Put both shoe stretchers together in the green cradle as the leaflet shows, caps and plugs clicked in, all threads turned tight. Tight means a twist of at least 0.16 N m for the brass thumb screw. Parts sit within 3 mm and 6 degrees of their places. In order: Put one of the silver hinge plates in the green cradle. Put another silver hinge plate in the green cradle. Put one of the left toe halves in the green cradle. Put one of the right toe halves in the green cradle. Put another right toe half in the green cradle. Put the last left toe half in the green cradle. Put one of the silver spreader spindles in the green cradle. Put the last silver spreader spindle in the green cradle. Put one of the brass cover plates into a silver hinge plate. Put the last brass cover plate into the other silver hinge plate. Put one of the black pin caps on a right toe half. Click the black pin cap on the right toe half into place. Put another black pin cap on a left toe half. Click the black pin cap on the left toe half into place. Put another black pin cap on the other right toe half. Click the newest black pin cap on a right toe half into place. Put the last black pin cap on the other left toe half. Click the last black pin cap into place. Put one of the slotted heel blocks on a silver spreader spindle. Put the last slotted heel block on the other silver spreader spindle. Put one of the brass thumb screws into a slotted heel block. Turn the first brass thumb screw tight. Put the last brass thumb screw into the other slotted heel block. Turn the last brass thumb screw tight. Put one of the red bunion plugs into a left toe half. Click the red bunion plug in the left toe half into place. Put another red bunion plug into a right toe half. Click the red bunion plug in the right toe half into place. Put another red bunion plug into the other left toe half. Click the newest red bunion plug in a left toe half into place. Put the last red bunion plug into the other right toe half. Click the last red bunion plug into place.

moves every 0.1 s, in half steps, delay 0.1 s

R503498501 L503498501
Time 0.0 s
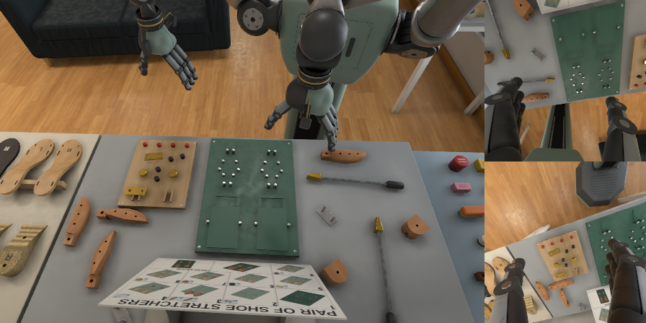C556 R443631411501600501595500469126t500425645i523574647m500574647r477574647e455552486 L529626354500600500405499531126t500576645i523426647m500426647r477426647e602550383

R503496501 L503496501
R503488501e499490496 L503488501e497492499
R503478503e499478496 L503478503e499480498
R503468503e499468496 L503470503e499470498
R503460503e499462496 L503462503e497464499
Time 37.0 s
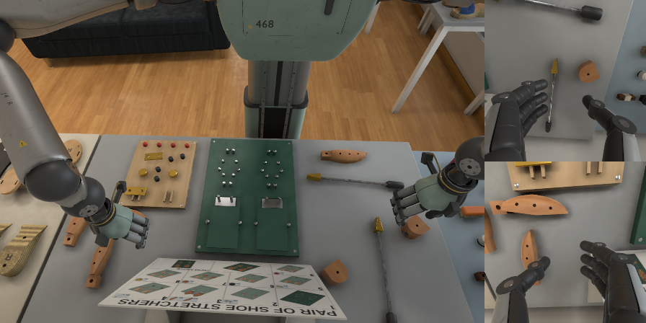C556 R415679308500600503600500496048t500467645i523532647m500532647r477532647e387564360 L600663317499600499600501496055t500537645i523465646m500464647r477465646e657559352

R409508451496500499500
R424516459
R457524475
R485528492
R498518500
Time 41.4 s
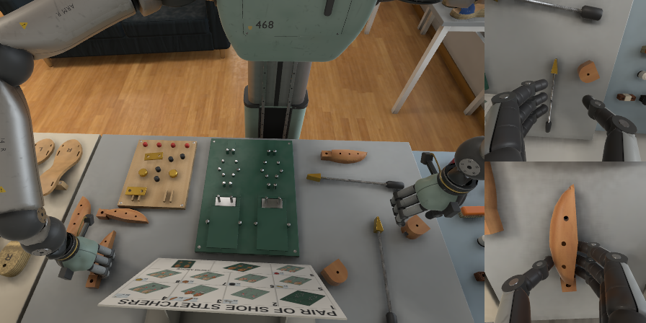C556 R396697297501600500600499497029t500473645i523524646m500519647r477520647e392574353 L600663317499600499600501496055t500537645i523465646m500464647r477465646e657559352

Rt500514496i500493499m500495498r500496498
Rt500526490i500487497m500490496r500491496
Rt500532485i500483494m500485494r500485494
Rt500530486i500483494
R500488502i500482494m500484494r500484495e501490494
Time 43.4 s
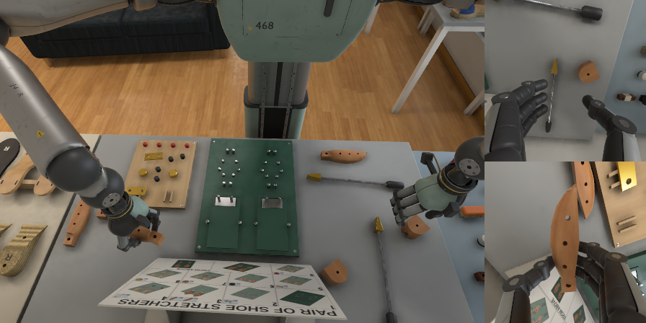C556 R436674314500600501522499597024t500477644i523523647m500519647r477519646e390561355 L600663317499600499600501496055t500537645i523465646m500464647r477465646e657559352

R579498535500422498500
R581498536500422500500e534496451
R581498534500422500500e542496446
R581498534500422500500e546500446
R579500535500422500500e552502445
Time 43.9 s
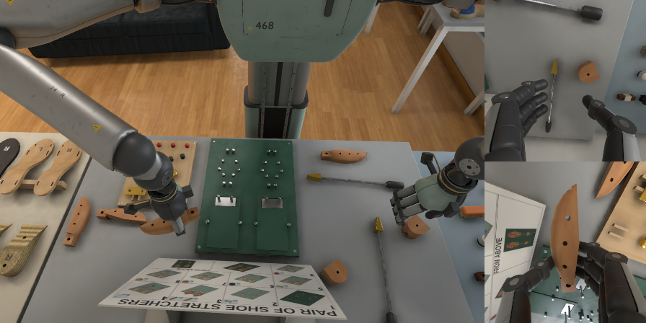C556 R458674323500600501450499587024t500477644i523523647m500519647r477519646e399561342 L600663317499600499600501496055t500537645i523465646m500464647r477465646e657560352

R581498534500420498500e557498443
R579498535500420500500e566502444 Le498498496
R579498537500420500500e570506445
R575506535500426500500e572510449
R568518532502434500500t500528488i500481494e577520456
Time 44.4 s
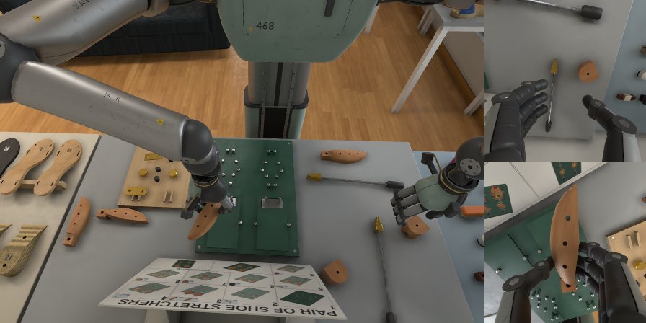C556 R479675332500600501404500529024t500477644i523523647m500519647r477519646e418562327 L600663317499600499600501496055t500537645i523465646m500464647r477465646e657559352

R549526522500452498500e557520471
R522532513500476498500e527526489
R505524505
hold
R496500502
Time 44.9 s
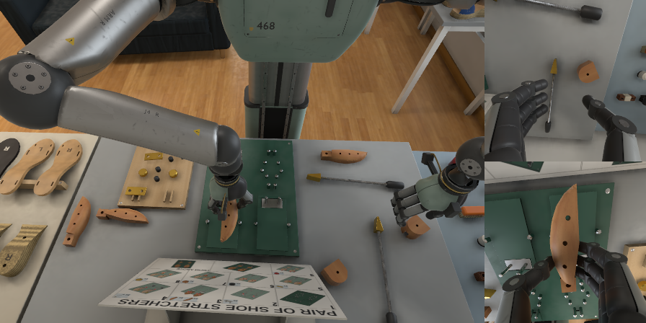C556 R486681335500600502400500506024t500477644i523523647m500519647r477519646e426568323 L600663317499600499600501496055t500537645i523465646m500464647r477465646e657559352

hold
hold
hold
R498498502500498500500
hold
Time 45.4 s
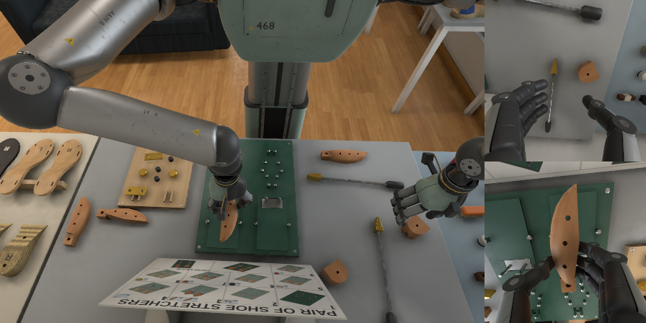C556 R486681335501600502400500505024t500477644i523523647m500519647r477519646e426567323 L600663317499600499600501496055t500537645i523465646m500464647r477465646e657559352

hold
hold
hold
R498500502
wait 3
R498506502497500506500
R498512502495498511500
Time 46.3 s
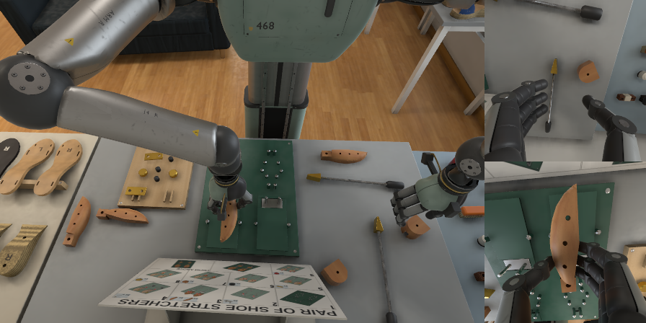C556 R486682335498600501400498505024t500477644i523523647m500519647r477519646e428568322 L600663317499600499600501496055t500537645i523465646m500464647r477465646e657559352

R500514502
R500514500
hold
R496502502
Ri500480492
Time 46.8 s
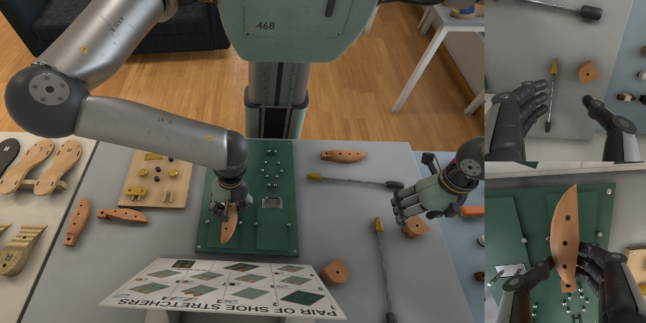C556 R486685335496600500400496504024t500477644i523523647m500519647r477519646e430570321 L600663317499600499600501496055t500537645i523465646m500464647r477465646e657559352

hold
hold
hold
hold
R498512502
R498528502
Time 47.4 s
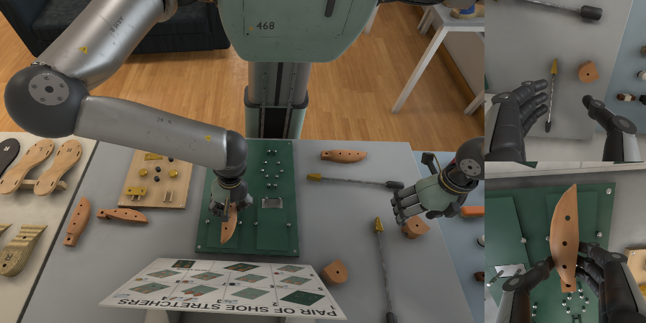C556 R486685335496600500400496504024t500477644i523523646m500519647r477519646e431571321 L600663317499600499600501496055t500537645i523465646m500464647r477465646e657559352

R498534502e501536508
R499530504e492544513
R499516504e491526509
R498504502e497510504
hold
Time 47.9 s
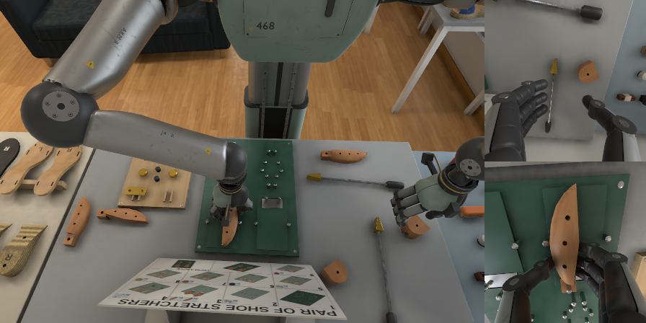C556 R486692335496600500400496504024t500477644i523523646m500519647r477519646e429578323 L600663317499600499600501496055t500537645i523465646m500464647r477465646e657559352

hold
Rt500521492i500485495m500488495r500488496
Rt500507498i500495499m500496499r500496499
Rt500499500i500501500m500501500r500501500
hold
Ri500501500m500501500r500501500
Rt500499500m500501500r500501500
Rt500498500i500503500m500503500r500503500
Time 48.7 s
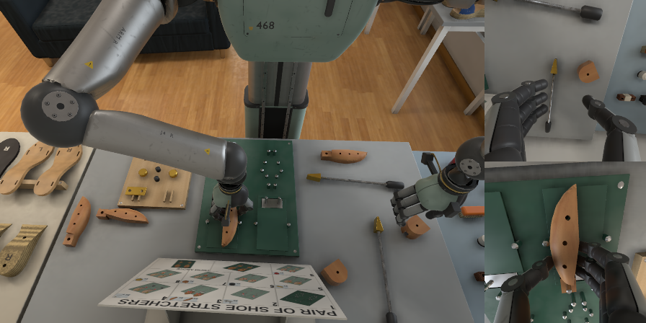C556 R486692335496600500400496504029t500474644i523525647m500521647r477522647e429578323 L600663317499600499600501496055t500537645i523465646m500464647r477465646e657559352

Rt500496500i500504500m500504500r500505500
Rt500496500r500503500
Ri500501500m500503500r500503500
R498496502t500499500m500504500r500503500
R498482502t500499500i500501500m500504500r500504500
R496464502500502500500
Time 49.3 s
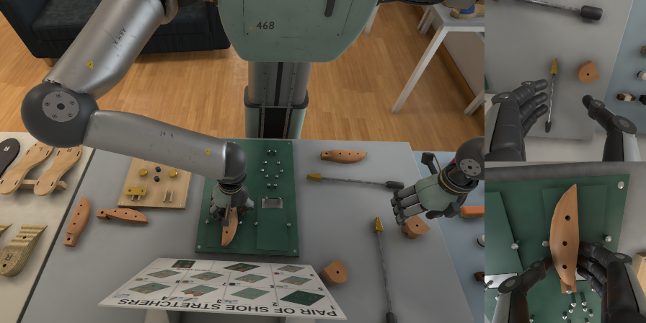C556 R486691335496600500400496504038t500470645i523528647m500526647r477527647e429577323 L600663317499600499600501496055t500537645i523465646m500464647r477465646e657559352

R488446499500510500500
R474436499498520502500
R441446495497546504500
R410464491497572504500
R390482487495586505500e408478558
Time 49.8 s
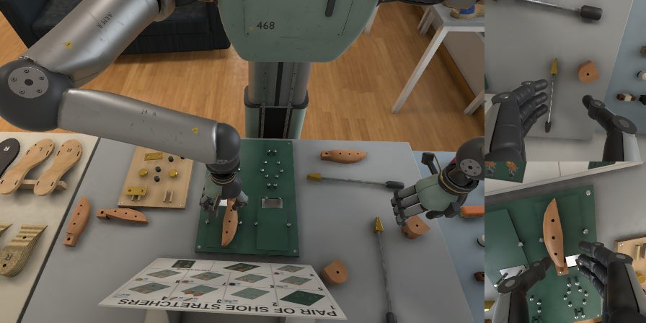C556 R477678334493600499405494530041t500470645i523529647m500528647r477529647e416568328 L600663317499600499600501496055t500537645i523465646m500464647r477465646e657559352

R381494486493590507500e413482563
R379498487491592507500e418486571
R381500486491592507500e424488574
R384500488489592507500
R384498488487592508500
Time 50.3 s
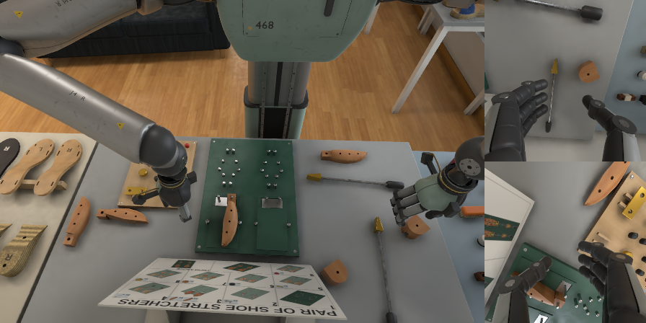C556 R445676330487599501462495592041t500470645i523529647m500528647r477529647e394564349 L600663317499600499600501496055t500537645i523465646m500464647r477465646e657559352

R384498488485592508500
R386500488485588508500
R386500488485588508500
R383498486483592510500e474494550
R385498486481590510500e481494541
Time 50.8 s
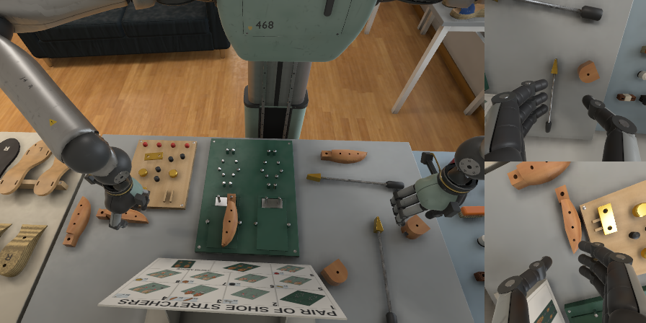C556 R413677326480598501547508588041t500470645i523529647m500528647r477529647e383564368 L600663317499600499600501496055t500537645i523465646m500464647r477465646e657559352

R387498486479588509500e485496538
R388498488477590509500
R390498489477586509500
R400508490479578509500
R416518492481566508500
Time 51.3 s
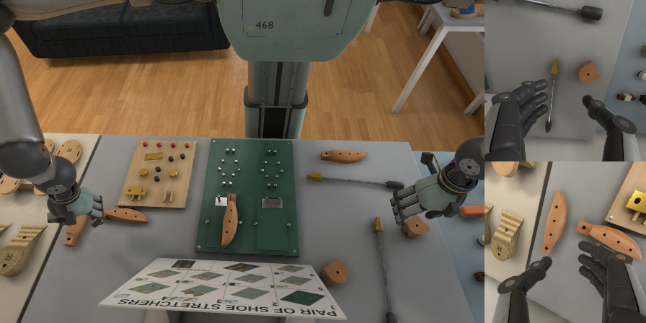C556 R382677322474596502595525519041t500470645i523529647m500528647r477529647e380564377 L600663317499600499600501496055t500537645i523465646m500464647r477465646e657559352

R455524495489536505500
R484526498494514503500
R498516500
hold
hold
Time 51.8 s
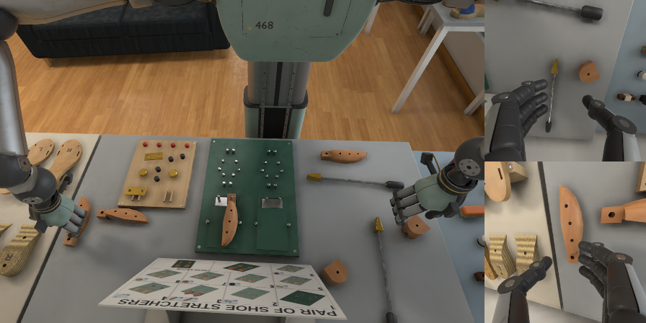C556 R372683321471596502596529494041t500470645i523529647m500528647r477529647e381566375 L600663317499600499600501496055t500537645i523465646m500464647r477465646e657559352

hold
hold
hold
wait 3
R504496501
hold
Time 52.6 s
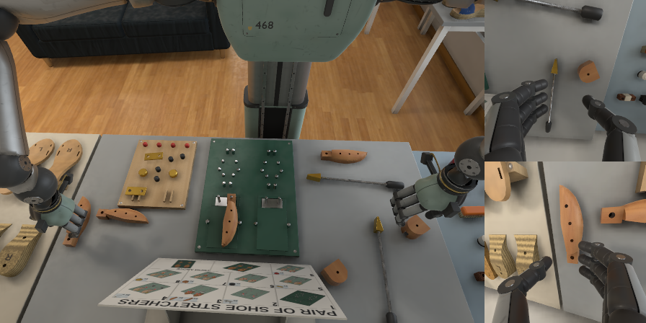C556 R373683321471596502596529494041t500470645i523529647m500528647r477529647e381566375 L600663317499600499600501496055t500537645i523465646m500464647r477465646e657559352

R502498502
hold
hold
R502514502
R504532501
R504542501
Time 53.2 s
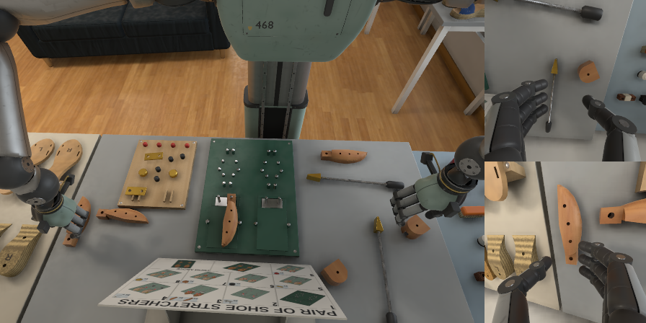C556 R373686321471596502596529494041t500470645i523529647m500528647r477529647e382568373 L600663317499600499600501496055t500537645i523465646m500464647r477465646e657559352

R504542501
R504538501
R502528502
R500512502
R500502504
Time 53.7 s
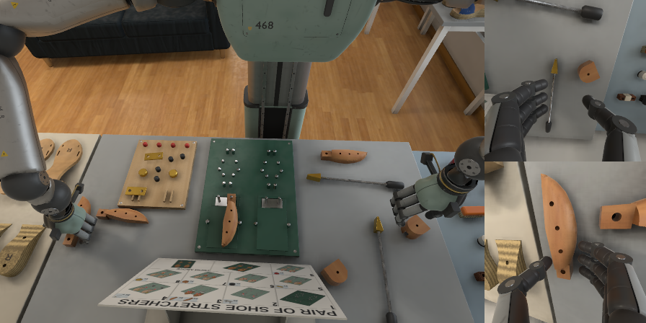C556 R374695321471596502596529494041t500470645i523529647m500528647r477529647e384571369 L600663317499600499600501496055t500537645i523465646m500464647r477465646e657559352

hold
hold
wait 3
Rt500503501i500496500m500496500r500496500
Rt500504501i500495500m500494500r500495500
Ri500495500r500495500
